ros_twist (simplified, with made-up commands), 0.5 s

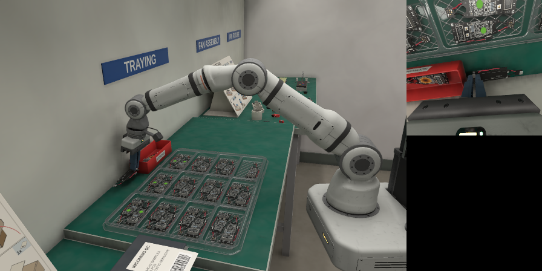R 772 -138 919, 18 -7 -98, 36 93 0, 5. Base. Camera 490 873 1410, 3 -93 -35, -100 -2 -3

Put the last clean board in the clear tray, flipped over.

twist: {linear: {x: -0.156, y: -0.074, z: 0.075}, angular: {x: 0.00, y: 0.00, z: -0.13}}
gripper: {position: 0.006}
cmd_vel: {linear: {x: 0.000, y: 0.000}, angular: {z: 0.000}}
